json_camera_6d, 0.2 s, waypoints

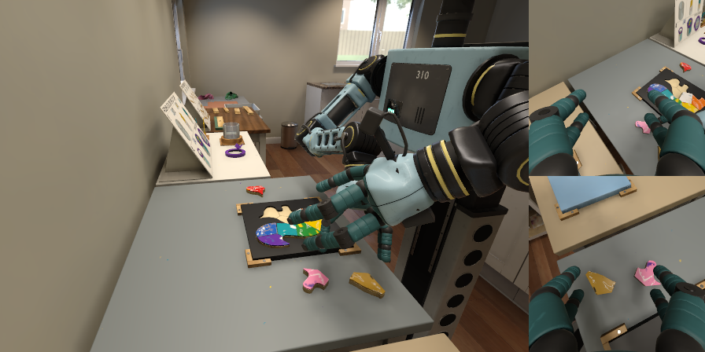R 171 142 524, -14 98 -16, -97 -10 22, 96, tips 19 -56 131, 19 56 131, -19 57 131, -19 -56 131. L 75 48 366, -71 35 60, 50 -35 79, 81, tips 19 49 131, 19 -49 131, -19 -49 131, -19 48 131. Base. Camera 422, 1 -91 -41
{"right": {"position": [0.171, 0.142, 0.524], "rotation": [-0.203, -0.186, -0.961, -0.969, -0.101, 0.225], "gripper": 0.096, "thumb": [0.019, -0.056, 0.131], "index": [0.019, 0.056, 0.131], "middle": [-0.019, 0.057, 0.131], "ring": [-0.019, -0.056, 0.131]}, "left": {"position": [0.075, 0.048, 0.366], "rotation": [-0.494, -0.866, -0.077, 0.497, -0.353, 0.793], "gripper": 0.081, "thumb": [0.019, 0.049, 0.131], "index": [0.019, -0.049, 0.131], "middle": [-0.019, -0.049, 0.131], "ring": [-0.019, 0.048, 0.131]}, "base": [0.000, 0.000, 0.000]}

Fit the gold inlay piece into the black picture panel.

{"right": {"position": [0.186, 0.153, 0.507], "rotation": [-0.412, -0.227, -0.882, -0.864, -0.211, 0.458], "gripper": 0.097, "thumb": [0.019, -0.056, 0.131], "index": [0.019, 0.057, 0.131], "middle": [-0.019, 0.057, 0.131], "ring": [-0.019, -0.056, 0.131]}, "left": {"position": [0.075, 0.048, 0.366], "rotation": [-0.494, -0.866, -0.077, 0.497, -0.353, 0.793], "gripper": 0.081, "thumb": [0.019, 0.048, 0.131], "index": [0.019, -0.048, 0.131], "middle": [-0.019, -0.049, 0.131], "ring": [-0.019, 0.048, 0.131]}, "base": [0.000, 0.000, 0.000]}
